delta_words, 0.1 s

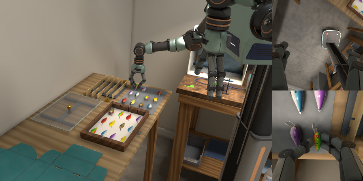R 55 739 1496, 0 100 0, -95 0 31, 12, tips 0 -15 145, 12 14 146, -12 14 146. L 215 303 663, 0 100 0, -9 0 100, 126, tips 0 75 145, 12 -74 147, -12 -74 147. Base. Camera 763, 3 46 89, 100 -7 0

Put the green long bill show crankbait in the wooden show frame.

R left 3 up 29 near 7 close 12t500513495i500491497m500491496 L right 0 tipaway 0 B500500500
